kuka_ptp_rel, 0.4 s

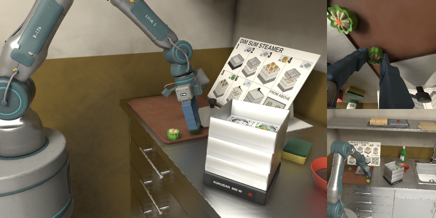R joints 13 26 109 -16 31 40, 583 -161 31, 22 -19 -96, 65 76 0, 33. Torso joints 141. Camera 84 -932 446, 41 83 -37, 90 -43 2

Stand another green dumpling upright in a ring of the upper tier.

PTP_REL {A1 -0.02, A2 -2.29, A3 -1.32, A4 1.38, A5 3.52, A6 -1.65}
GRIP(32.5)
